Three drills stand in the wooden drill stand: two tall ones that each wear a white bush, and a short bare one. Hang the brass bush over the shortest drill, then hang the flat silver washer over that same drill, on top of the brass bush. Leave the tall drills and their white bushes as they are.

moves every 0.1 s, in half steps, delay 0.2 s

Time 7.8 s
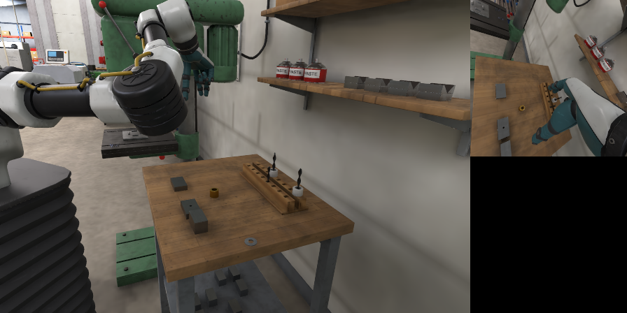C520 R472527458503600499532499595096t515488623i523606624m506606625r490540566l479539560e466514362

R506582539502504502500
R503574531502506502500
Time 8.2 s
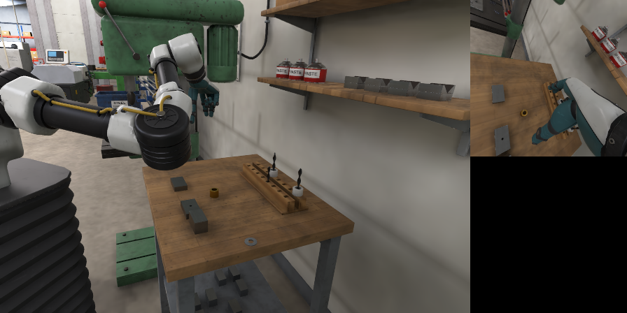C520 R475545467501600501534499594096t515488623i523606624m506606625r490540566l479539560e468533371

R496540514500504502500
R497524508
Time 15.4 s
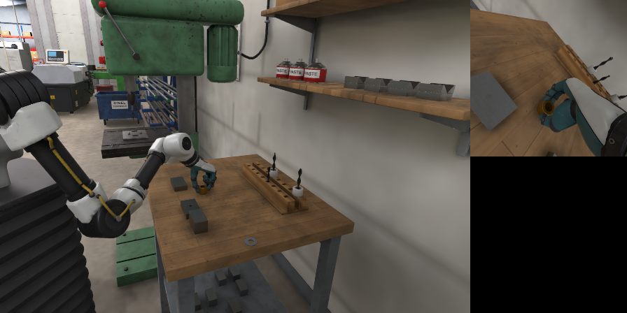C520 R473614480500600500573500568027t515526624i524568625m506568625r490540561l479539555e420596398

R496488501
R498478500r500501498l500501498
R504466501500502500500
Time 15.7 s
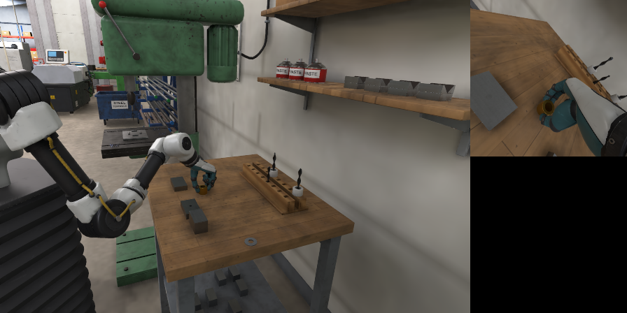C520 R473614480500600500573500568027t515526624i524568625m506568625r490540559l479539554e420596398

R512458500500504500500
R532444503500510500500r500501499l500501499
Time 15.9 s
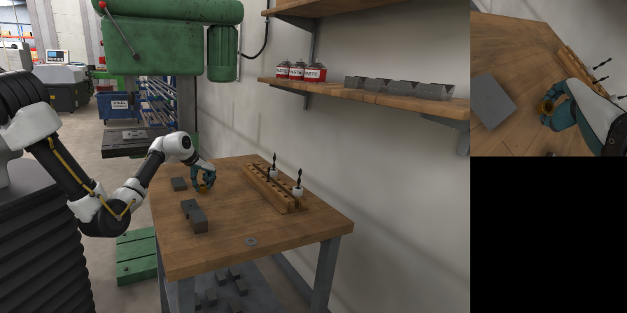C520 R473613481500600500573500568027t515526624i524568625m506568625r490541558l479540553e420596399

R552432504500516500500
R570428506498522500500
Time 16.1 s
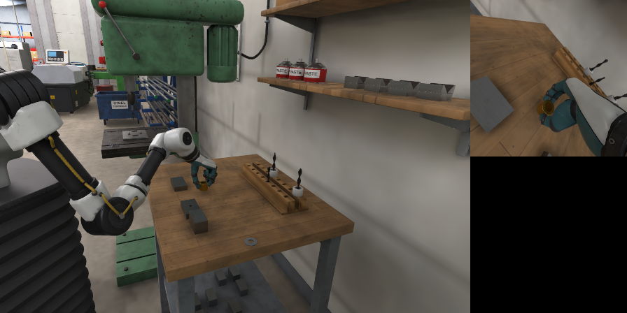C520 R474609481500600500574500567027t515526624i524568625m506568625r490541557l478540552e422595400

R582428508498528500500t502516496r499501499
R588426507500532500500
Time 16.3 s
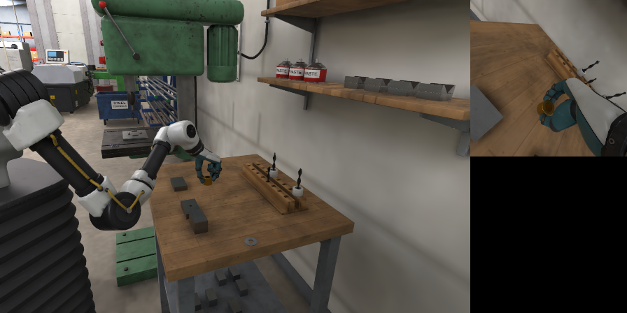C520 R480603481500600500578500563027t515526624i524568625m506568625r490542557l478541551e427592403

R588426507500532498500
R588428505500532498500
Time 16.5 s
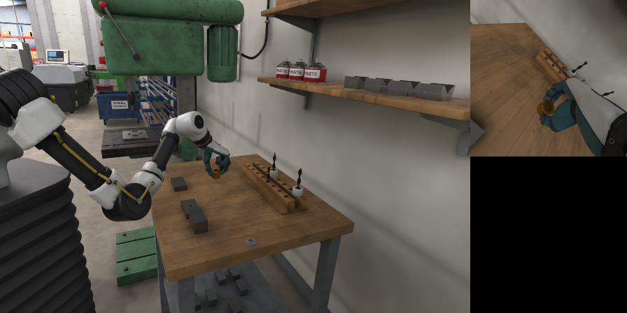C520 R488596482499600500583501555027t515526624i524568625m506568625r490542556l478541551e433587408

R590432507500534498500
R596444506500532498500
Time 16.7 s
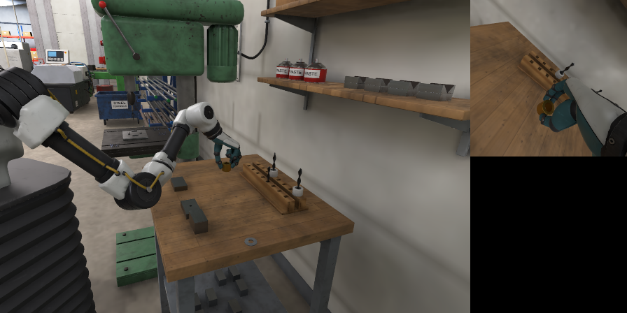C520 R497589482499600500589501546027t516526624i524568625m506568625r490542556l478541551e438582413

R600454507500530498500
R598470507500526498500
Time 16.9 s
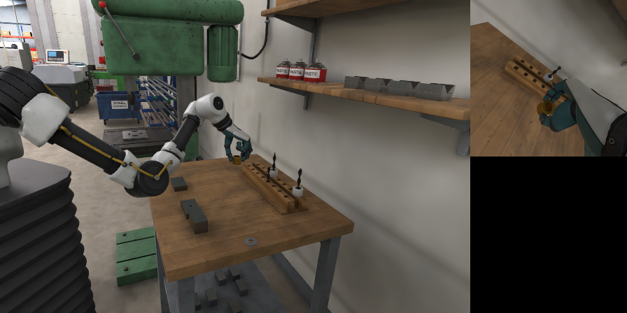C520 R507582483499600500594501535027t516526624i524568625m506568625r490542556l478541551e442575419

R590480507500522498500
R568490506498516498500
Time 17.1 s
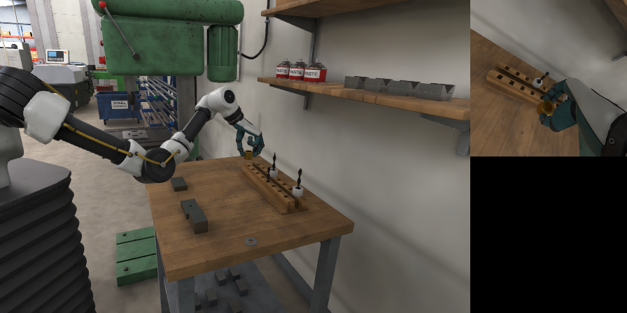C520 R518578483499600500597501524027t516526624i524568625m506568625r490542556l478541551e446568426

R548494503
R522496501501504496500
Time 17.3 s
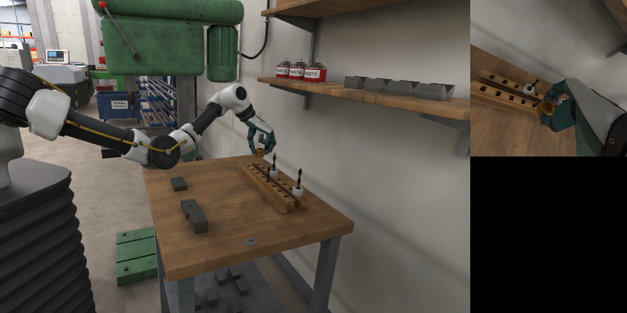C520 R527576484499600500599501516027t516526624i524568625m506568625r490542556l478541551e448560431

hold
hold
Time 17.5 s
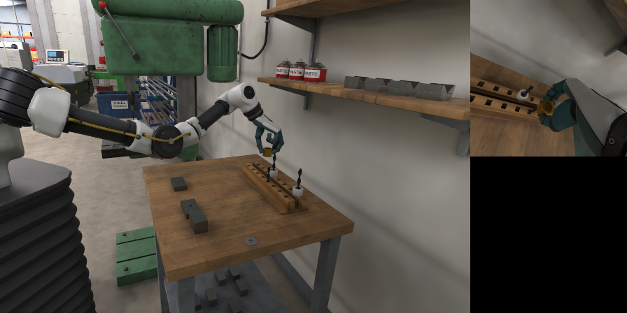C520 R533576484499600499599501513027t516526624i524568625m506568625r490542556l478541551e449554434

hold
hold
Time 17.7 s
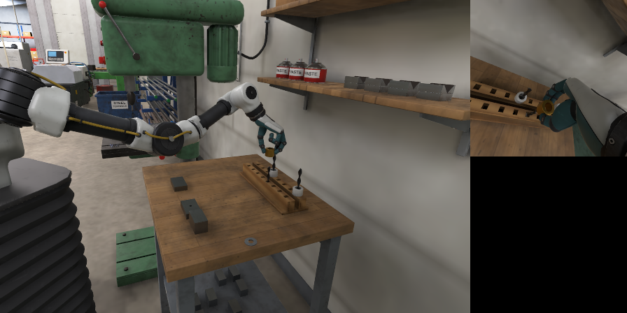C520 R535576484500600500599500512027t516526624i524568625m506568625r490542556l478541551e449553434

R498510500
R498524498
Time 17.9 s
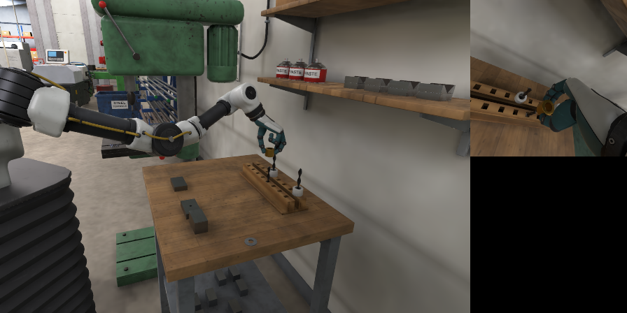C520 R534576484500600500599500512027t516526624i524568625m506568625r490542556l478541551e449553434

R498536498
R498536498
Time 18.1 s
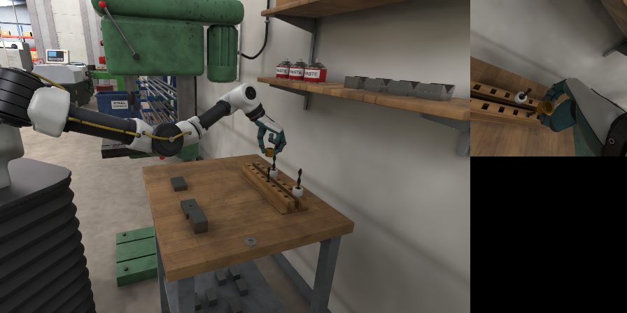C520 R535577485500600500599500512027t516526624i524568625m506568625r490542556l478541551e449554434

R498532498
R496526497
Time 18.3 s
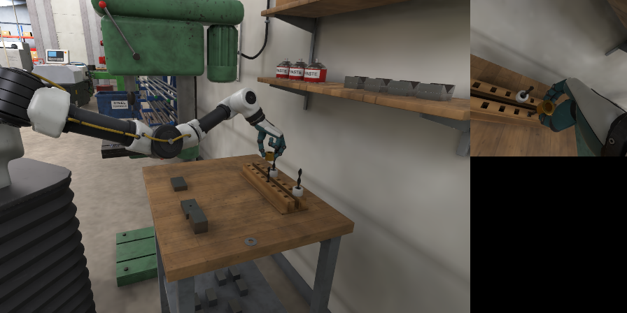C520 R535581484500600500599500512027t516526624i524568625m506568625r490542556l478541551e449555434

R496520499t500516496l500501500
R496524497
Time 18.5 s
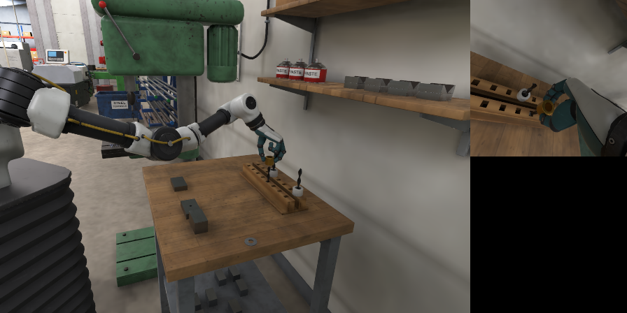C520 R535585484500600500599500512027t516526624i524568625m506568625r490542556l478541551e448557433

R496532497
R496540497
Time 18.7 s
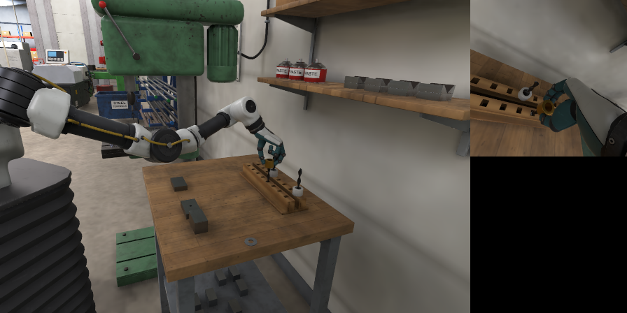C520 R535587484500600500599500512027t516526624i524568625m506568625r490542556l478541551e448558433

R496542499
R496542497
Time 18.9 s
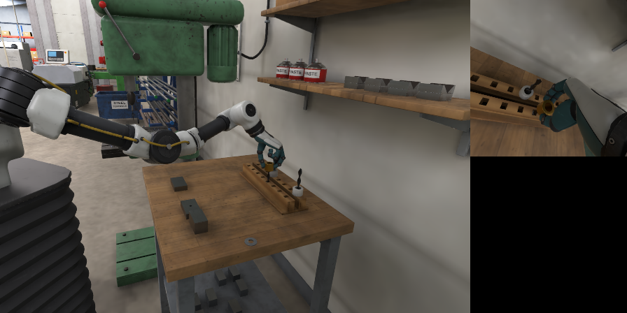C520 R535591484500600500599500512027t515526624i524568625m506568625r490543556l478542551e448559432

R496532497
R496522497
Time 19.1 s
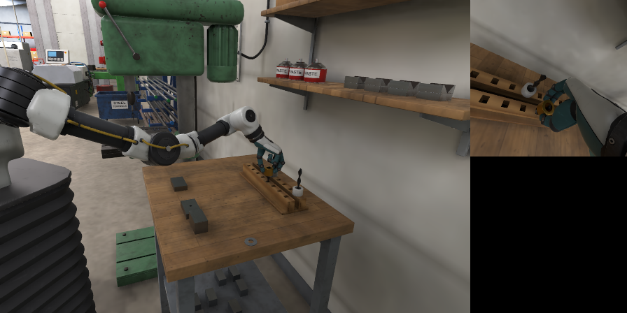C520 R535596484500600500599500512027t515526624i524568625m506568625r490543556l478542551e447560432

R496506499
R496500499
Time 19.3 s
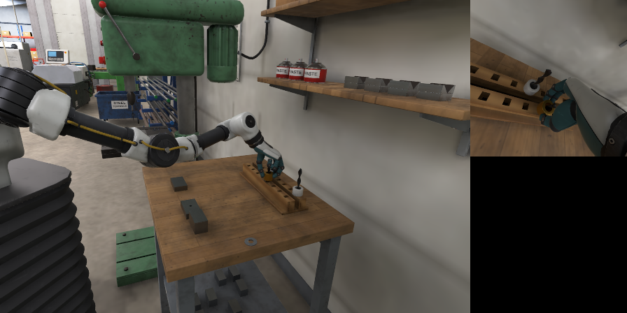C520 R535600484500600500599500512027t515526624i524568625m506568625r490543556l478542551e446561432

hold
hold
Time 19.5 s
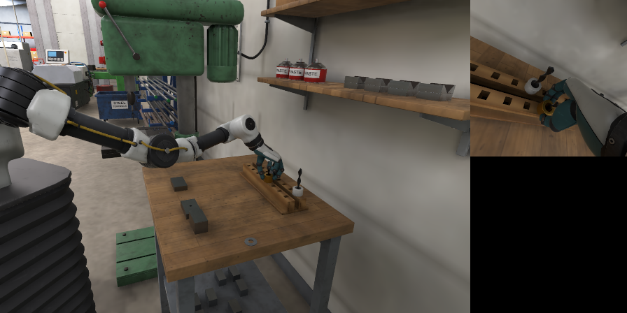C520 R535602484500600500599500512027t515526624i524568625m506568625r490543556l478542551e446561432

Rt501512497i499494498m500494498
Rt500504499i500498499m500498499
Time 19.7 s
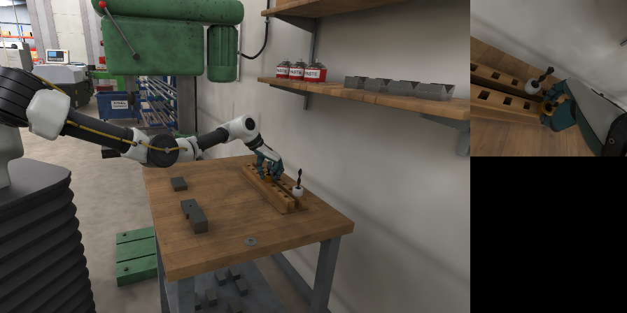C520 R535602484500600500599500512027t515526624i524568625m506568625r490543556l478542551e446561432

Rt500499500i500501500m500501500
Rt500497500i500503500m500503500
Rt500495500i500505500m500505500
Rt500493500i500507500m500507500r500500503l501498503
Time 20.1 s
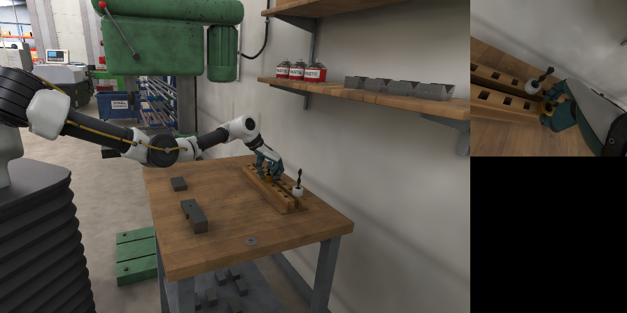C520 R535602484500600500599500512030t515525624i524569625m506569625r490543556l478542551e446561432

R496496497t500495500i500504500m500504500r500499504l500499503
Rr500498507l500499504
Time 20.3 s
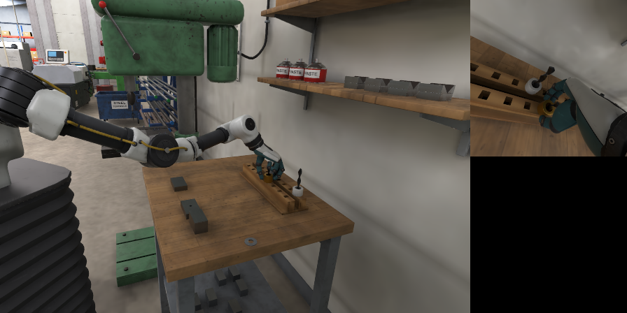C520 R535602484500600500599500512036t515522624i524572625m506572625r490543556l478542551e446561432

R496494497r500499504
R496484497r500501503l501498504
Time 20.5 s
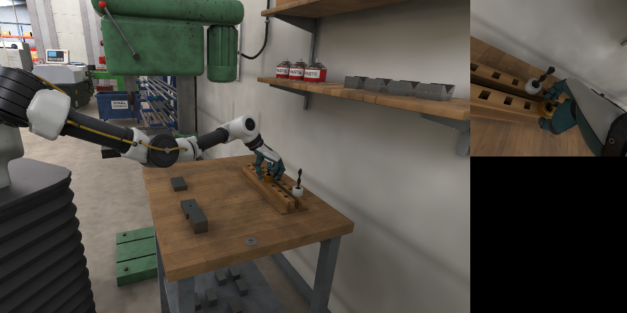C520 R535602485500600500599500512042t515518624i524575625m506576625r490542559l478541554e446561432

R496472497r500500502
R498454498r500500502l501499503
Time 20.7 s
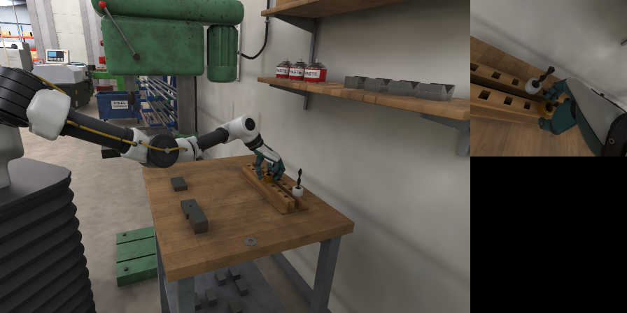C520 R535602484500600500599500512043t515518624i524575625m506576625r490541563l478541555e446561432

R496440497
R494428497r500500501
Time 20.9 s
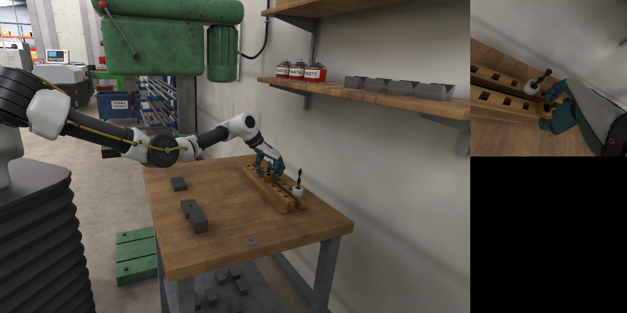C520 R535599484500600500599500512043t515518624i524575625m506576625r490541564l478539558e446561432

R489424494r500499501l500500501
R473434488
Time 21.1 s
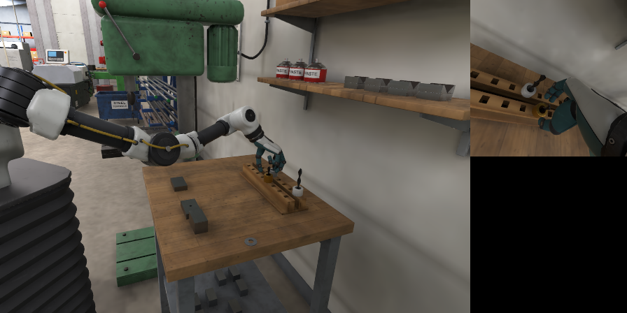C520 R535593484500600500599500512043t515518624i524575625m506576625r490541565l479539559e447560432

R458454482r500499501
R455476479
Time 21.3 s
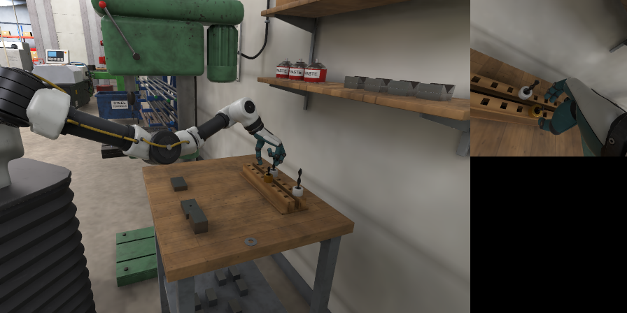C520 R534585484500600500599500512043t515518624i524575625m506576625r490541565l478539559e448559432

R462484482
R475492490500500502500
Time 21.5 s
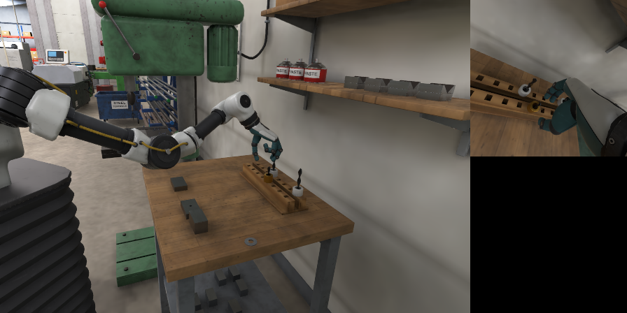C520 R529582482501600500599499512043t515518624i524575625m506576625r490540566l478539560e448561430

hold
hold
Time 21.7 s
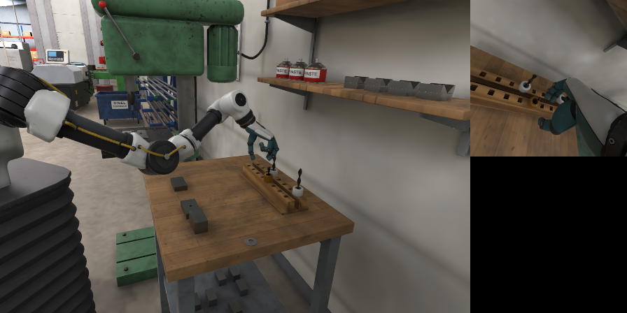C520 R526581481501600500599499512043t515518624i524575625m506576625r490540566l478539560e447564427

hold
hold
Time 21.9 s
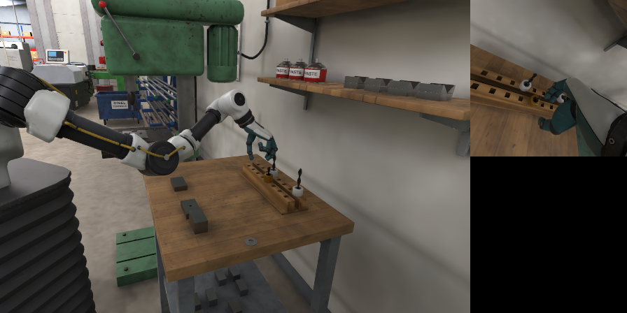C520 R525581480500600500599500512043t515518624i524575625m506576625r490540566l478539560e447565427

Ri499502501m500499500
Rt500493501i498509502m499491497
Rt500482502i496518502m499475480
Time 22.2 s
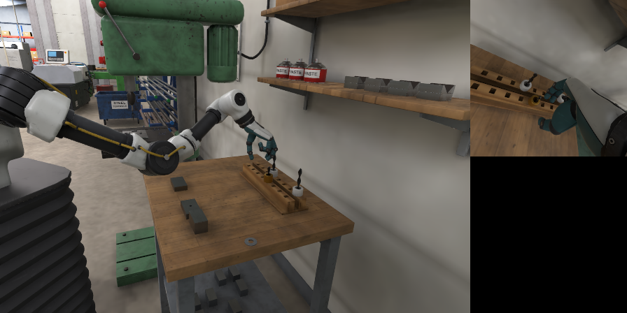C520 R525581481500600500599500512043t515518624i524575625m506576625r490540566l478539560e447565427

Rt500474499i495524499m500470459
Rt500478497i494521496m501479459
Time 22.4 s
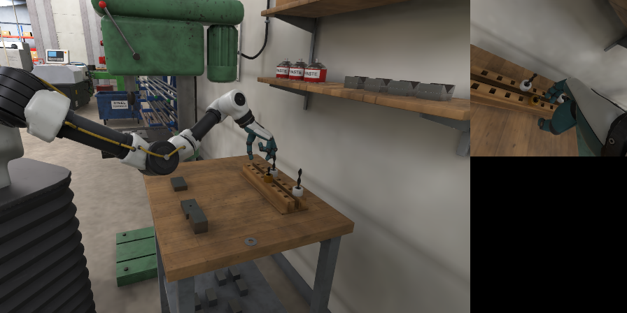C520 R525581481500600500599500512046t515514625i523581627m506570623r490540566l478539560e447565427

Rt500487497i495512497m501493475
Rm501498491
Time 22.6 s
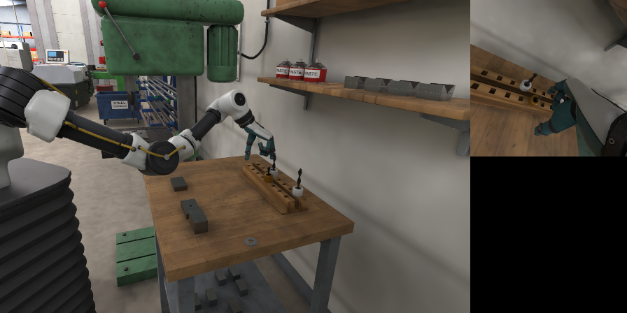C520 R525581481500600500599500512060t515497625i519598626m505546594r490540566l478539560e447565427

Rm500500495
Rm500501495
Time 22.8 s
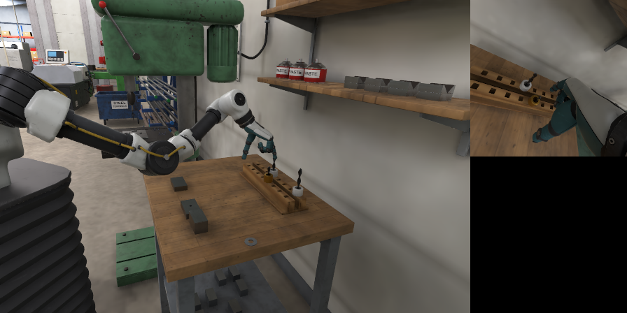C520 R525581481500600500599500512071t515489623i516605624m506543579r490540566l478539560e447565427

R496496497t500506501i499494501
R496502485t500511501i499484500
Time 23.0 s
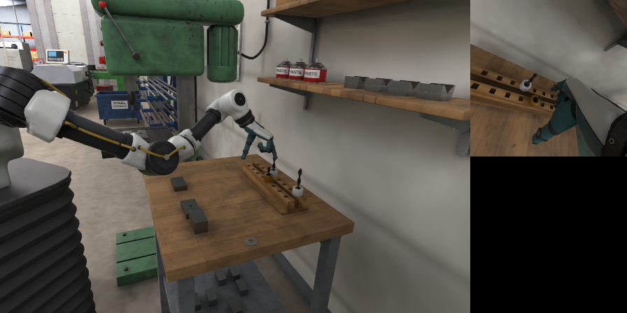C520 R525581481500600500599500512071t515488623i515606624m506543577r490540566l478539560e447565427

R493508467t501514501i500484498
R491518438t500512497i500487491
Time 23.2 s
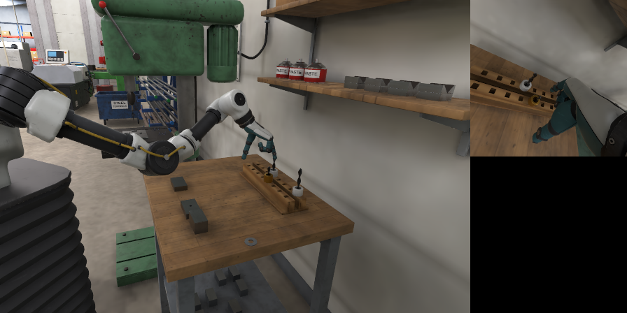C520 R525581480500600500599500512066t515491624i515601625m506544574r490540566l478539560e447565427

R488526415t500511491i501487484
R485528409500510500500t500513483i501491486
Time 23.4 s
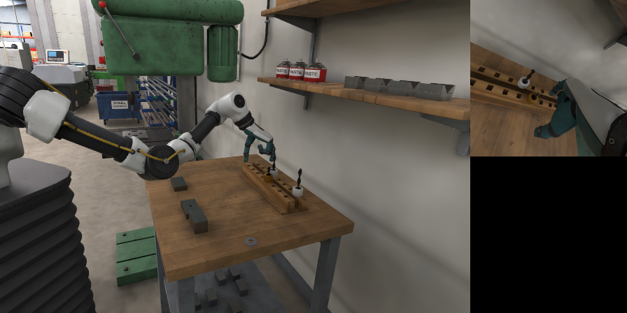C520 R525582476500600500599500512051t515501624i515588623m506544574r490540566l478539560e448567423

R484524415502522498500i501497493
R485522425504532499500t500504492i500499498
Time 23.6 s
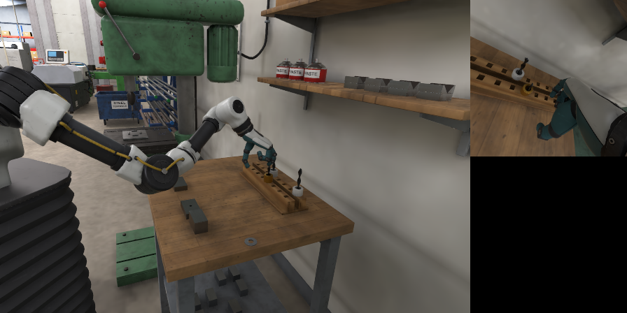C520 R524586467500600500599500511038t515509619i515579612m506544574r490540566l478539560e450571412

R488520433504538499500t499500500
R489518442504538499500t500500499i500499499
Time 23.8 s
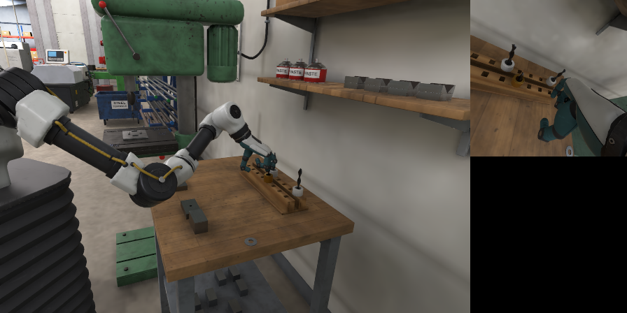C520 R522589459501600501600499502031t516515608i516578608m506544574r490540566l478539560e451573401

R490516444502538498500t500503499i500498500
R492514446502538498500t501502498i500500499
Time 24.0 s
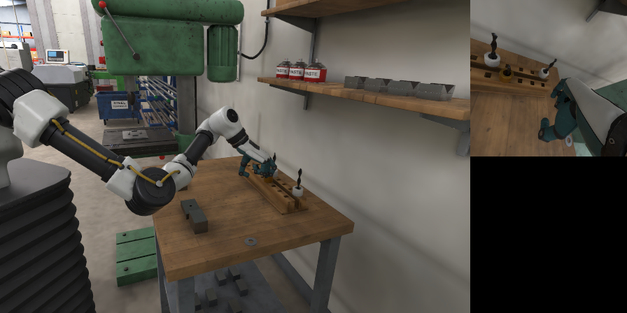C520 R521591452502600503599498488031t515515609i516577608m506544574r490540566l478539560e452573393

R492514448502540498500
R491516450502538498500i500501500
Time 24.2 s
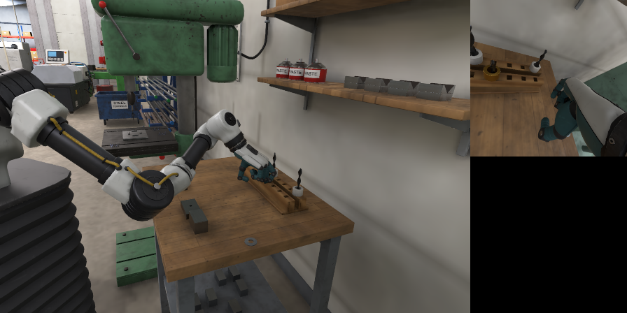C520 R520593447503600504597498475029t515516607i516576608m506544574r490540566l478539560e452573388

R489514450504538499500
R491512452504538499500
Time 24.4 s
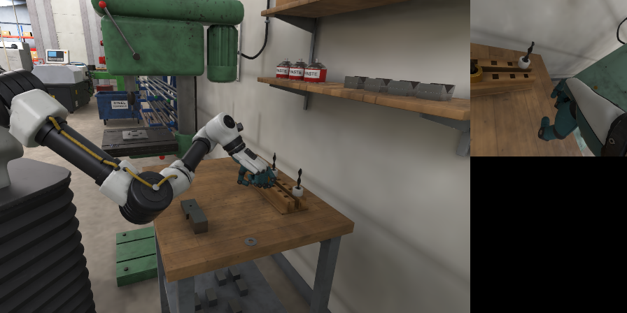C520 R520595442505600504592497461029t516517607i516577607m506544574r490540566l478539560e452573385

R491514452502538498500
R491514452502538498500
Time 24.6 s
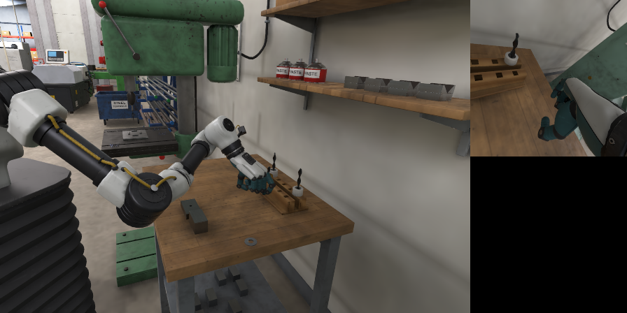C520 R519597437506600505586498450029t516517607i516577608m506544574r490540566l478539560e453572381

R489514450502538498500
R490514448504538499500
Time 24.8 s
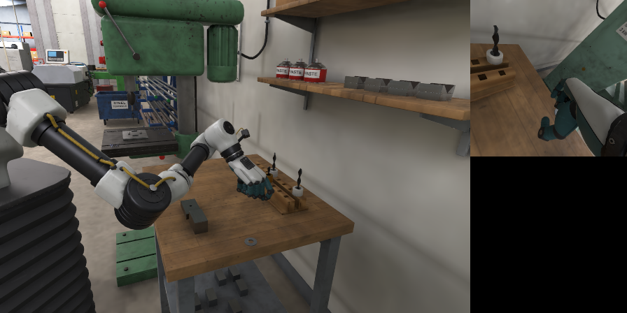C520 R518599432507600505579498438029t516517607i516577608m506544574r490540566l478539560e453571378

R490518446504538499500
R490522444502538498500
